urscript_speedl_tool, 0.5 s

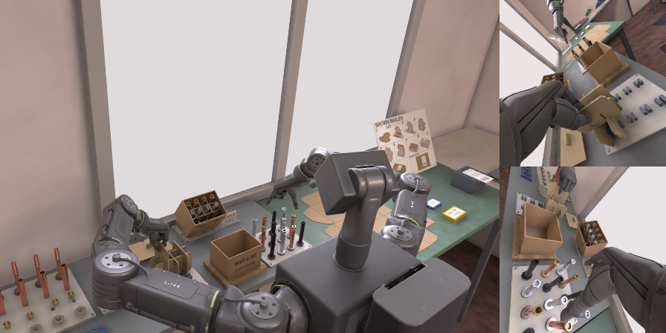R 167 781 1230, 0 100 0, -99 0 13, 60, tips 13 -11 103, 13 88 104, 5 37 62, -9 34 56, -18 33 50. L -199 829 1028, 7 100 6, -73 9 -68, 0, tips 13 -33 105, 14 -44 106, 6 -37 56, -9 -34 50, -18 -34 45. Base. Camera 952, 4 46 88, 100 -8 0

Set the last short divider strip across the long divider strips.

speedl(in_tool([0.000, 0.000, 0.000, 0.00, 0.00, 0.00]), a=5) # right
rq_move(65) # right
set_thumb([0.000, 0.000, 0.000]) # right
set_index([0.000, 0.000, 0.000]) # right
set_middle([0.000, 0.000, 0.000]) # right
set_ring([0.000, 0.000, 0.000]) # right
set_little([0.000, 0.000, 0.000]) # right
speedl(in_tool([-0.001, 0.004, 0.058, 0.00, 0.00, 0.00]), a=5) # left
rq_move(255) # left
set_thumb([-0.002, 0.009, 0.004]) # left
set_index([-0.002, -0.010, 0.004]) # left
set_middle([0.000, 0.000, 0.000]) # left
set_ring([0.000, 0.000, 0.000]) # left
set_little([0.000, 0.000, 0.000]) # left
set_base([0.000, 0.000, 0.000])
